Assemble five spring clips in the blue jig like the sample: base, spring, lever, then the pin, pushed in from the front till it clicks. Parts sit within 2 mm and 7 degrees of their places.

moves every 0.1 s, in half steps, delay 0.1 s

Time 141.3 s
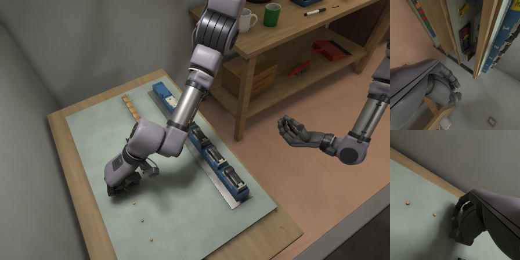C552 R440671334500600499407499464000t515535607i522556609m505544570r489540562l473538557e510586399 L569668393442460571551414492010t515466624i522441625m505441625r488440622l469439610e628592388

R509412534m500500497r500500497l500500498
R521426565
R533460593m500500497r500501497l500501498
R539488615
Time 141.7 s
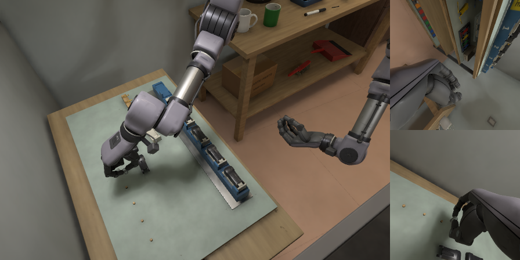C552 R444654347499600499407499464000t515535607i522556609m505544566r489540558l473538554e513590423 L569668393443460571551414492010t515466624i522441625m505441625r488440622l469439610e628592388

R540502620m500500497l500501498
R537504620m500501498r500501499l500501498
R539504621
R539504621
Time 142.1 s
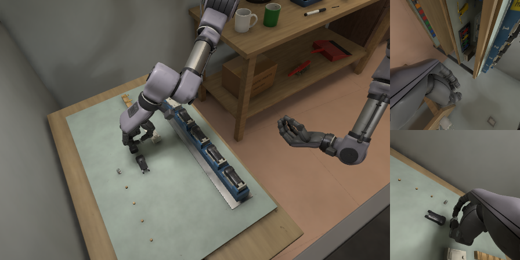C552 R451654369499600499407499464000t515535607i522556609m505545563r488541557l472539552e516588444 L569668393443460571551414492010t515466624i522441625m505441625r488440622l469439610e628592388

R540504620500498500500m500500499r500501499l500501499
R539504621
R539504621
R537504614
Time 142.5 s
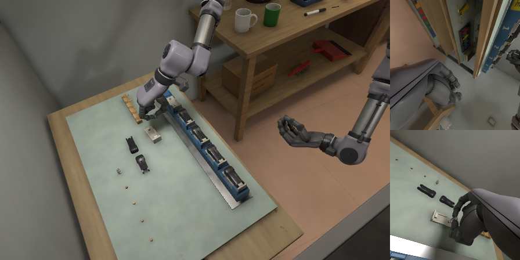C552 R460655395499600499407499463000t515535607i522556609m505545563r488543556l472540551e517577469 L569668393443460571551414492010t515466624i522441625m505441625r488440622l469439610e628592388

R537504614
R533508598
R524514573
R516516544
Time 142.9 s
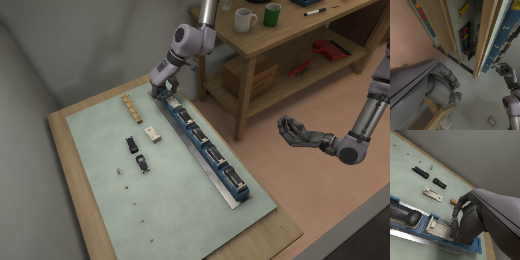C552 R467656417499600499407499463000t515535607i522556609m505545562r488543556l472540551e518562486 L569668393442460571551414492010t515466624i522441625m505441625r488440622l469439610e628592388

R507508518501500499500
hold
hold
hold
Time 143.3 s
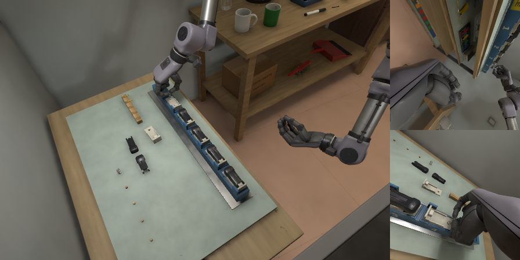C552 R468658421500600500407500463000t515535607i522556609m505545562r488543556l472540551e518559488 L569668393442460571551414492010t515466624i522441625m505441625r488440622l469439610e628592388

hold
R499500499
hold
R499500499
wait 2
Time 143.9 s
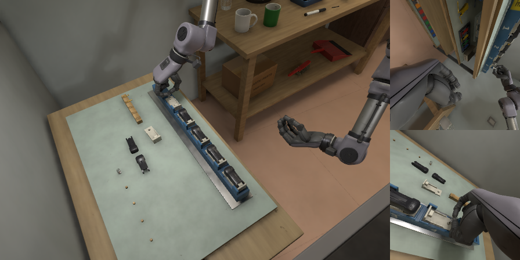C552 R468658421500600500407500463000t515535607i522556609m505545562r488543556l472540551e518559488 L569668393442460571551414492010t515466624i522441625m505441625r488440622l469439610e628592388

hold
R500512500
R501522501499502501500
R501522501
R501516501
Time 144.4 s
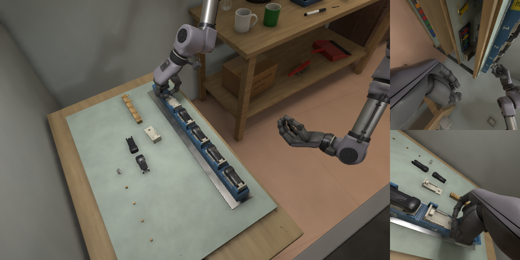C552 R468660421500600499407499463000t515535607i522556609m505545562r488543556l472540551e520561487 L569668393442460571551414492010t515466624i522441625m505441625r488440622l469439610e628592388

R500508500
hold
hold
Rt501504499i500495498
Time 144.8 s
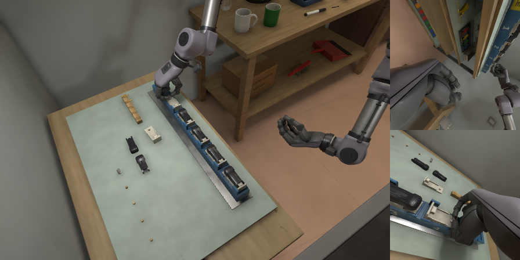C552 R468662421499600499407499464000t515535607i522556609m505545562r488543556l472540551e521563486 L569668393442460571551414492010t515466624i522441625m505441625r488440622l469439610e628592388

Rt500501499i500498499
Rt500499500i500501500
hold
Rt500499500i500501500
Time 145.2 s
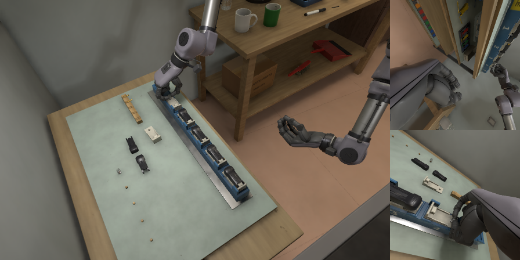C552 R468662421499600499407499464002t515534608i522557609m505545562r488543556l472540551e521563486 L569668393442460571551414492010t515466624i522441625m505441625r488440622l469439610e628592388

Rt500499500i500501500
Rt500497500i500503500
Rt500497500i500503500
Ri500504500m500499502r500499502l500499502
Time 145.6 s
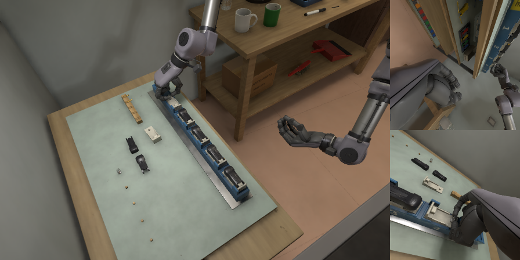C552 R468662421499600499407499464006t515531608i522559609m505545562r488543556l472540551e521563486 L569668393442460571551414492010t515466624i522441625m505441625r488440622l469439610e628592388

Rm500499506r500499505l500499504
R499496499r500498508l500499504
R496476490t500500501m500500506r500498506l500499505
R491458475t500499501i500502501m500500506r500499505l500499504
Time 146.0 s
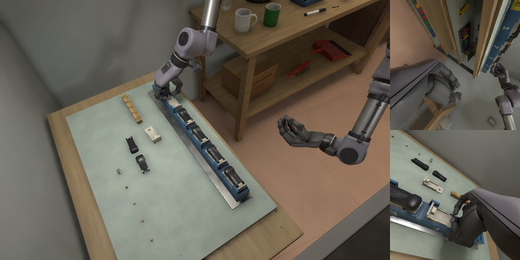C552 R468660420499600499407499464008t515530608i522562609m505544569r489540563l473539555e520562487 L569668393442460571551414492010t515466624i522441625m505441625r488440622l469439610e628592388

R479468441500502500500t500496500i500505500m500500505l500499504
R467488407t501493501i501507500r500500502
R463502386500502500500t501494500
R460506386501502499500m500500501
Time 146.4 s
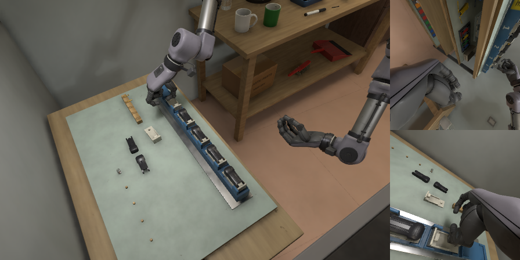C552 R462656403499600499406499465017t516524609i523568609m505544573r489540566l473538559e518570478 L569668393442460571551414492010t515466624i522441625m505441625r488440622l469439610e628592388

R461508387501504499500
R461506387
R463506389
R460508389501502501500
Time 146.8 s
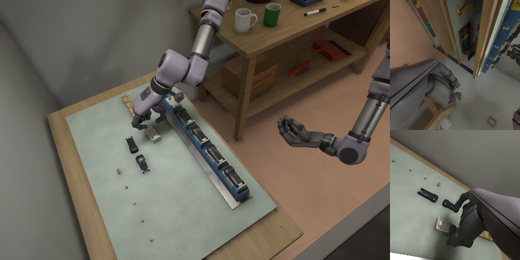C552 R455658382500600500406500466018t516523608i523569609m505544574r489540566l473538559e518582461 L569668393442460571551414492010t515466624i522441625m505441625r488440622l469439610e628592388

R462518396
R467530407500502500500
R479542441499502501500
R493546476
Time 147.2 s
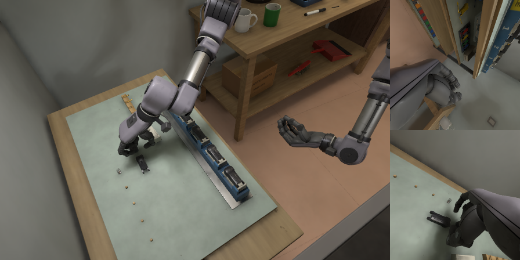C552 R448663361500600500405500468018t516523608i523569609m505544574r489540566l473538559e516590436 L569668393442460571551414492010t515466624i522441625m505441625r488440622l469439610e628592388

R500534497
hold
R499500501
hold
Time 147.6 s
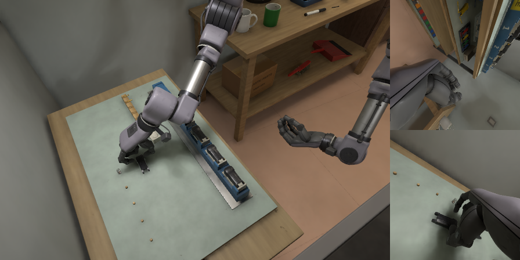C552 R447668360500600500405500468018t516523608i523569609m505544574r489540566l473538559e516591429 L569668393442460571551414492010t515466624i522441625m505441625r488440622l469439610e628592388

hold
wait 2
R501500501
hold
hold
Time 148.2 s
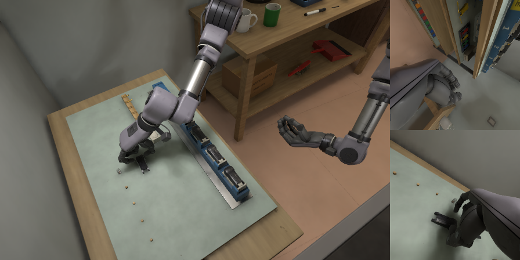C552 R447668360500600500405499468018t516523608i523569609m505544574r489540566l473538559e516591429 L569668393442460571551414492010t515466624i522441625m505441625r488440622l469439610e628592388

hold
R504514493
R508530486501502499500
R508534486
R503530491
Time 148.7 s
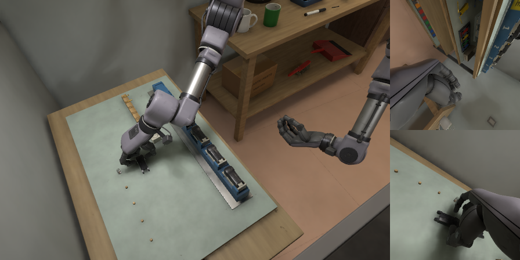C552 R449672358500600500405500469018t516523608i523569609m505544574r489540566l473538559e517591425 L569668393442460571551414492010t515466624i522441625m505441625r488440622l469439610e628592388

R499518499
hold
R500500500
hold
Rt500502500i500499500
Rt500505500i500495500
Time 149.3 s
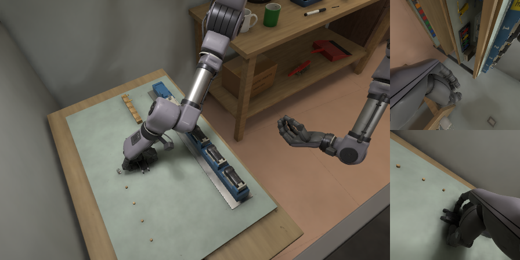C552 R449675358500600500405500469018t516523608i523569609m505544574r489540566l473538559e517591423 L569668393442460571551414492010t515466624i522441625m505441625r488440622l469439610e628592388

hold
Ri500495500
Ri500495500
Rt500497500i500499500
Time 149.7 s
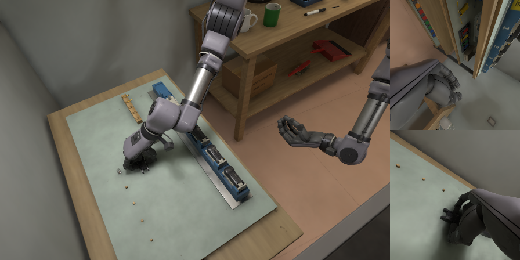C552 R449675358500600500405500469011t516528609i522564610m505544574r489540566l473538559e517591423 L569668393442460571551414492010t515466624i522441625m505441625r488440622l469439610e628592388

Rt500501499i500497499m500500499r500500499l500500499
Rt501505498i500495497m500500497r500500497l500500497
R501496501t501507497i500493496
R500472500m500500497r500500497
R501442504t500508498i499492497m500500497r500500497l500500498
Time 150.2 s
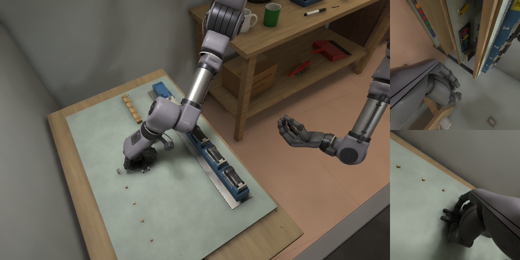C552 R449674358500600500405500469010t516528608i522562609m505544572r489540563l473538556e517591423 L569668393442460571551414492010t515466624i522441625m505441625r488440622l469439610e628592388

R507420524m500500497l500500498
R518416548m500500497r500500497l500500498
R531444577500498500500m500500497r500501497l500501498
R540474600501498501500
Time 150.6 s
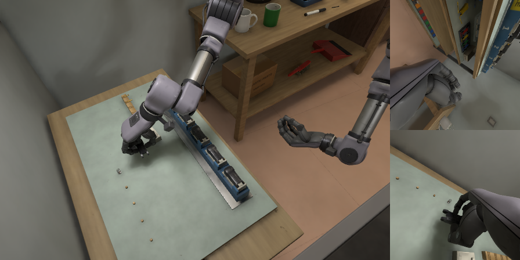C552 R451658364500600500405500469010t515528608i522562610m505544568r489540559l473538554e518590436 L569668393443460571551414492010t515466624i522441625m505441625r488440622l469439610e628592388

R546494614501498501500i499491496m500500497r500501498l500501498
R544502612
R544504612499498501500
R546502611499496501500t502508497m500501498r500501499l500501499
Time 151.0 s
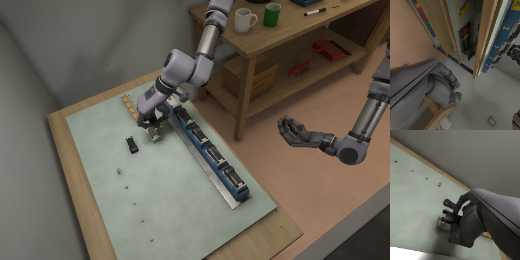C552 R461657391498600500406498467010t515528608i522562610m505544564r488541557l473539552e522580467 L569668393443460571551414492010t515466624i522441625m505441625r488440622l469439610e628592388

R544502610
R543504605501498501500
R534504586
R525504560
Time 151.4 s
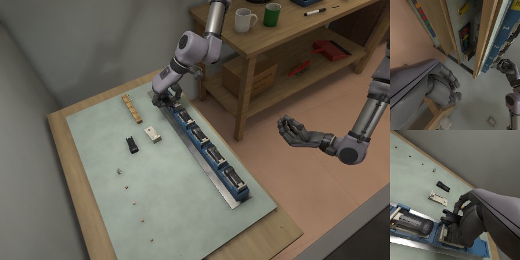C552 R469657411497600501406497465010t515528608i522562610m505545563r488542556l472540551e524569480 L569668393443460571551414492010t515466624i522441625m505441625r488440622l469439610e628592388

R512504531
R503502511500498500500
hold
R500500500500500500500
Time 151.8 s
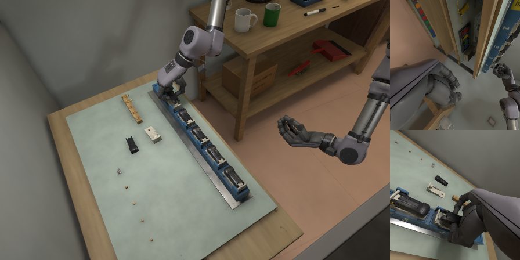C552 R471658417497600500407497465010t515528608i522562610m505545563r488542556l472540551e525564486 L569668393442460571551414492010t515466624i522441625m505441625r488440622l469439610e628592388

hold
R500502497
R499510496500500497500
R497520494
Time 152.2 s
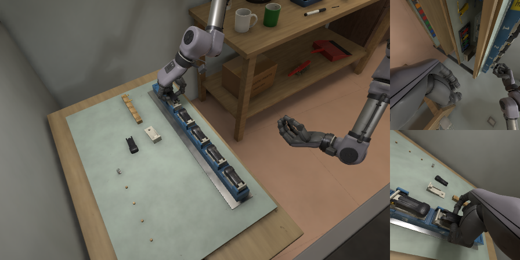C552 R471658416497600500406497465010t515528608i522562610m505545563r488542556l472540551e525564486 L569668393442460571551414492010t515466624i522441625m505441625r488440622l469439610e628592388

R499522496500498497500
R501520499
R500512500
hold
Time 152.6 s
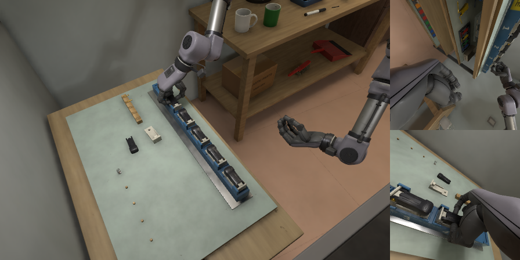C552 R471662416499600500407499464010t515528608i522562610m505545563r488542556l472540551e526567483 L569668393442460571551414492010t515466624i522441625m505441625r488440622l469439610e628592388

hold
hold
Rt501504499i500496498
Rt499500500i500499500
Rt500499500i500501500
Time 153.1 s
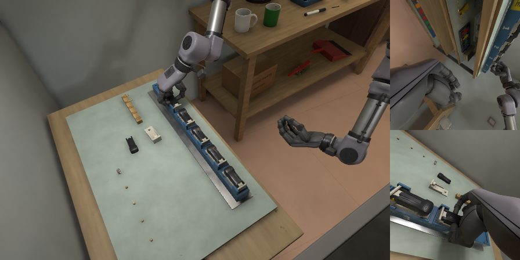C552 R471662416499600500407499464011t515527608i522562610m505545563r488542556l472540551e526567483 L569668393442460571551414492010t515466624i522441625m505441625r488440622l469439610e628592388

Rt500499500
Rt500499500i500501500
Rt500498500i500501500
Rt500496500i500504500
hold
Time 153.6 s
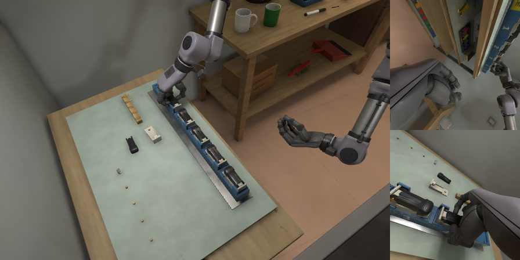C552 R471662416499600500407499464014t515525608i522564610m505545563r488542556l472540551e526567483 L569668393442460571551414492010t515466624i522441625m505441625r488440622l469439610e628592388

Rt500499500i500504500m500499504r500499503l500499503
Rt501502500i500501500m500500506r500499505l500498505
R499486501500504500500m500500506r500499505l501498506
R496460501499508501500m500500506r500499506
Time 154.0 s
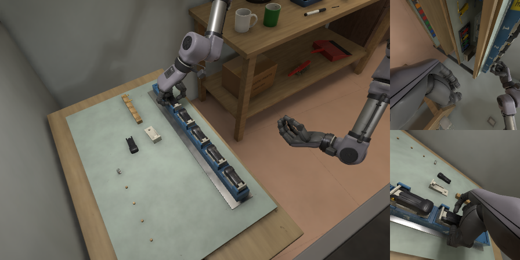C552 R471662416499600500407499464017t515524608i523568610m505544567r488541560l473538555e526567483 L569668393442460571551414492010t515466624i522441625m505441625r488440622l469439610e628592388

R478454509499524501500t500503500i500496499m500499506r500499505l500500504
R451470519497554503500t500504500i500495499l500500502
R432490524496576504500t500504500i500495500r500500502
R427502527496586507500t500503500i500495500
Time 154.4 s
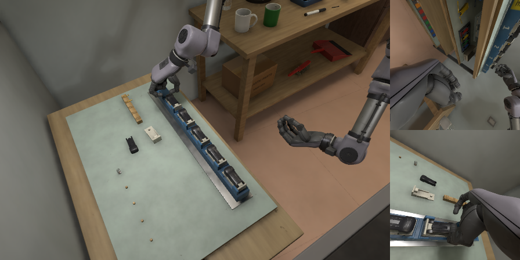C552 R464655419497600499400497492011t515527608i522564609m505543574r489540565l473538559e521564485 L569668393442460571551414492010t515466624i522441625m505441625r488440622l469439610e628592388

R427506527496586507500t500502500
R427508527497586506500t500502500
R423508528497588506500t500503500
R424508527497586506500t500501500
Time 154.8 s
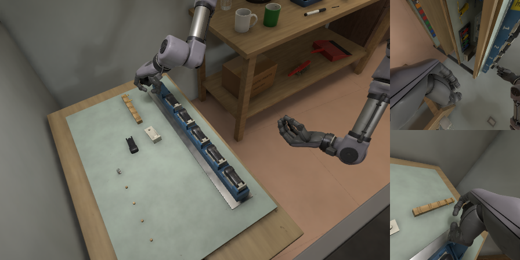C552 R449656424493600498414495551006t516530608i522560609m505543574r489540566l473538559e513571475 L569668393442460571551414492010t515466624i522441625m505441625r488440622l469439610e628592388

R427516527499584507500t500501499i500497499m500500499r500500499
R431530525499580507500t500501500i500500501m500501500r500499500
R447544518499562504500t500501500i500499500m500501500r500499500
R472550509499534501500t500502501i500501501m500500501r500500501
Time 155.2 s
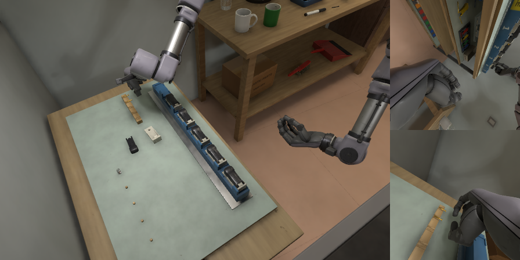C552 R432662430488599502461494592004t516532608i522559610m505544574r489539566l473538559e500578456 L569668393442460571551414492010t515466624i522441625m505441625r488440622l469439610e628592388

R493542504i500501500
R501524501t500501500
R500506500501500501500
hold
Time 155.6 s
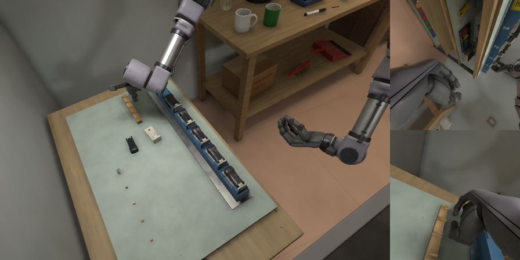C552 R431668430488599502466494594003t516534609i522559610m505544575r489540567l473538559e501580450 L569668393442460571551414492010t515466624i522441625m505441625r488440622l469439610e628592388

hold
R494510494
R487520490
R489520492
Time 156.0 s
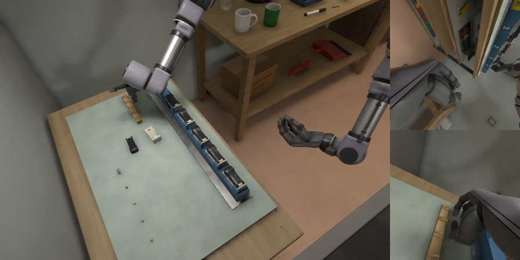C552 R431669430488599503466493594003t516534608i522559610m505544575r489540567l473538559e501581449 L569668393442460571551414492010t515466624i522441625m505441625r488440622l469439610e628592388

R494514497
R499508501
hold
hold
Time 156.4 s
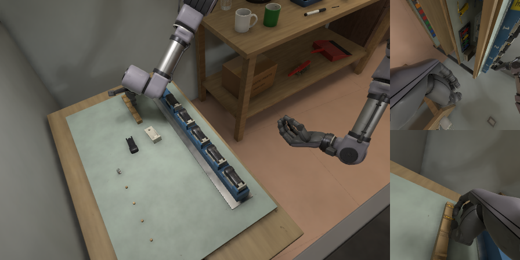C552 R429672429488599503466493594003t516534608i522559610m505544575r489540567l473538559e501582444 L569668393442460571551414492010t515466624i522441625m505441625r488440622l469439610e628592388

hold
Rt500501500i500498500
Rt500505500i500495500
hold
Ri500495500
Rt500503500i500495500
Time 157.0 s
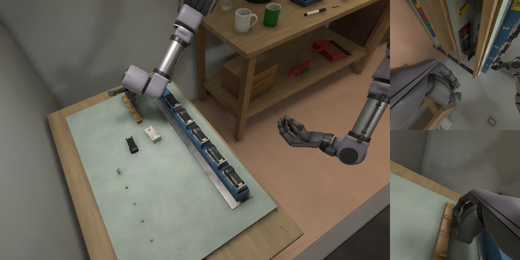C552 R429672429488599503466493594000t516538608i522555610m505544575r489540567l473538559e501582444 L569668393442460571551414492010t515466624i522441625m505441625r488440622l469439610e628592388

Rt500503500i500499500
Rt500499500i500499499
R501496499t500502498i500496497m500500499r500500499
R500488500t501504497i500493496m500500497r500500497l500500497
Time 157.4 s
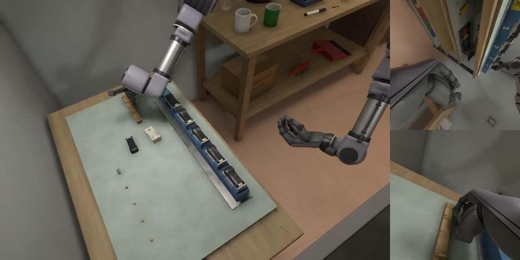C552 R429671429488599503466493594000t516539608i521554610m505544575r489540566l473538559e501582444 L569668393442460571551414492010t515466624i522441625m505441625r488440622l469439610e628592388

R503466503t501505497i500492495
R511444503499500499500t501506497m500500497r500500497
R533428501494500497500m500500497r500500497l500500498
R561428495489500492500t501507496i500494496m500500497r500500497l500500498
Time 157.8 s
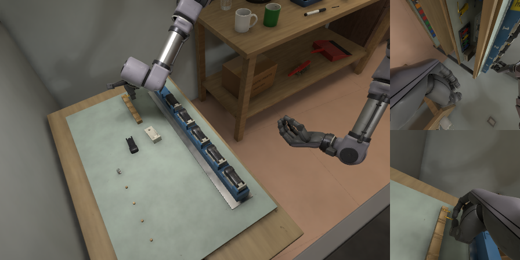C552 R433661429488599501466495594000t516538608i521553610m505544571r489540563l473538556e499577456 L569668393443460571551414492010t515466624i522441625m505441625r488440622l469439610e628592388

R589454486484502485500m500500497r500500497l500500498
R604480479480502481500
R613496473476502479500m500500497r500501497l500501498
R611502474476502479500
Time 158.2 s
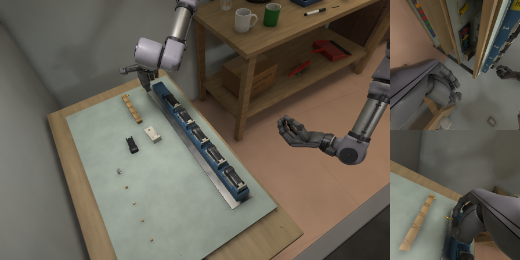C552 R451654426498599490467509594000t516538608i521553610m505544568r489540560l473538554e500571468 L569668393443460571551414492010t515466624i522441625m505441625r488440622l469439610e628592388

R613502473476502479500m500500497r500501497l500501498
R611504471474502481500
R611508471474502481500i500494497m500501497r500501499l500501498
R597514474478502482500
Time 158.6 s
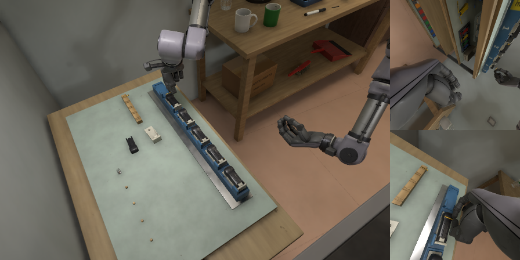C552 R478655419513595470472532590000t516538608i521553610m505544564r488541556l473539552e513569477 L569668393443460571551414492010t515466624i522441625m505441625r488440622l469439610e628592388

R559528479487502487500
R521540484493500493500r500501499l500501500
R501530490
hold
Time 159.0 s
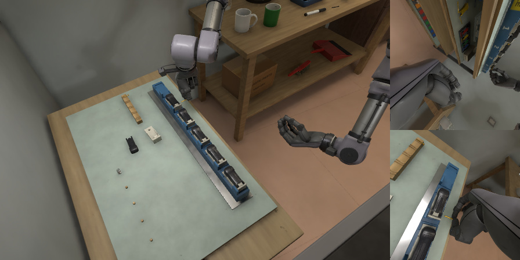C552 R486661415518591464474540588000t516539607i521554611m505545563r488542556l472540551e520573476 L569668393442460571551414492010t515466624i522441625m505441625r488440622l469439610e628592388

Rt500505499i499492495
hold
R500500500
Rt501504499i500495497
